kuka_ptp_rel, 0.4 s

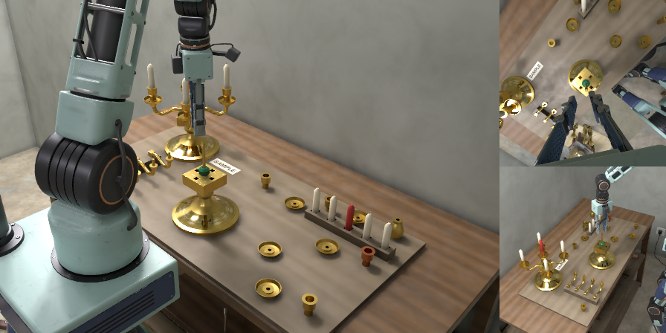R joints -17 22 16 106 -7 52 68, 431 233 1071, 1 1 -100, -53 -85 -1, 31. Torso joints 441. Base. Camera -275 -615 1613, 62 60 -51, 70 -71 1

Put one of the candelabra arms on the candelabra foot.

PTP_REL {A1 -10.58, A2 8.28, A3 -3.32, A4 -7.38, A5 0.13, A6 -1.57, A7 22.14}
GRIP(30.8)
